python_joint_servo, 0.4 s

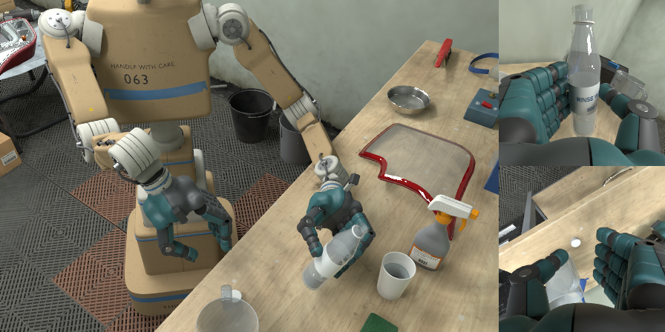R joints 67 -6 65 26 -105 -75, 656 104 149, 15 41 -90, -35 87 34, 47, tips 0 -38 181, 43 34 184, 14 34 184, -14 34 184, -43 34 184. L joints 13 38 89 -86 15 -123, 715 385 126, 96 -27 2, -26 -89 38, 47, tips 0 41 179, 43 -32 183, 14 -32 183, -14 -32 183, -43 -32 183. Torso joints 495. Camera 1255 111 928, -72 11 -68, 15 99 0
right.servo_j([1.165, -0.112, 1.138, 0.456, -1.832, -1.301])
right.gripper.move(0.047)
right.move_thumb(0.000, -0.038, 0.181)
right.move_index(0.043, 0.034, 0.184)
right.move_middle(0.014, 0.034, 0.184)
right.move_ring(-0.014, 0.034, 0.184)
right.move_little(-0.043, 0.034, 0.184)
left.servo_j([0.220, 0.660, 1.561, -1.499, 0.264, -2.145])
left.gripper.move(0.047)
left.move_thumb(0.000, 0.041, 0.179)
left.move_index(0.043, -0.032, 0.183)
left.move_middle(0.014, -0.032, 0.183)
left.move_ring(-0.014, -0.032, 0.183)
left.move_little(-0.043, -0.032, 0.183)
torso.move(0.495)

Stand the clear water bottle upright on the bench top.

right.move_index(0.043, 0.035, 0.184)
right.move_ring(-0.014, 0.035, 0.184)
right.move_little(-0.043, 0.035, 0.184)
left.servo_j([0.240, 0.615, 1.533, -1.520, 0.278, -2.430])
left.gripper.move(0.032)
left.move_thumb(0.000, 0.014, 0.171)
left.move_index(0.043, -0.019, 0.180)
left.move_middle(0.014, -0.019, 0.180)
left.move_ring(-0.014, -0.019, 0.180)
left.move_little(-0.043, -0.019, 0.180)
